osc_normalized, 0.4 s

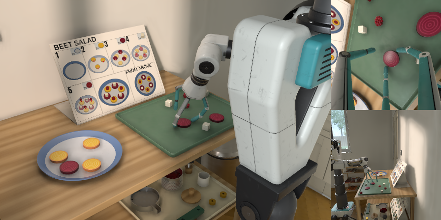R 546 -285 30, 42 -7 -91, -90 14 -42, 75, tips 0 -43 199, 38 22 200, -38 22 199. Base. Camera -251 497 686, 65 -58 -49, -65 -76 2

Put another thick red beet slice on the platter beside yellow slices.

[0.006, 0.001, -0.008, 0.000, 0.000, 0.000, 0.54, 0.000, 0.069, -0.013, -0.087, -0.051, -0.017, 0.088, -0.050, -0.018, 0.000, 0.000, 0.000]
